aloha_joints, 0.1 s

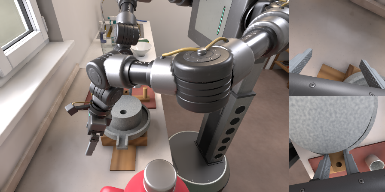R joints 99 -9 -124 83 -55 13 -73, 505 23 153, 0 1 -100, 97 -23 0, 29. L joints 86 32 -98 83 -63 -20 -42, 667 260 174, 40 0 -92, 0 -100 0, 110. Torso joints 829. Base. Camera 573 677 659, -18 -76 -62, -97 23 0
[1.496, 0.561, -1.718, 1.444, -1.104, -0.356, -0.742, 1.00, 1.732, -0.161, -2.166, 1.446, -0.962, 0.226, -1.279, 0.26, 0.829, 0.000, 0.000, 0.000]

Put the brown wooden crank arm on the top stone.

[1.496, 0.561, -1.719, 1.442, -1.103, -0.355, -0.744, 1.00, 1.730, -0.159, -2.163, 1.445, -0.956, 0.223, -1.280, 0.45, 0.829, 0.000, 0.000, 0.000]
